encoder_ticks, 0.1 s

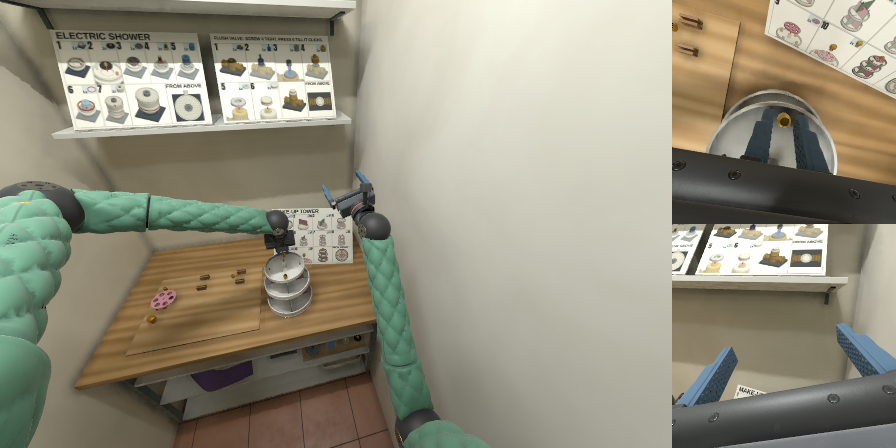R joints 21 -5 -18 117 17 -35 154, 817 47 1395, 85 48 24, 42 -87 26, 110. L joints 90 47 -115 102 -116 61 83, 824 290 1061, 30 10 -95, 31 -95 0, 23. Torso joints 941. Base. Camera 154 12 1715, 80 6 -59, 8 -100 0
2284,1989,1840,3385,2243,1649,3803,110,3077,2586,735,3204,728,2748,2994,23,941,0,0,2048

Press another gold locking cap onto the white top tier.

2283,1988,1840,3385,2243,1649,3803,110,3098,2618,730,3216,744,2752,2979,30,942,0,0,2048
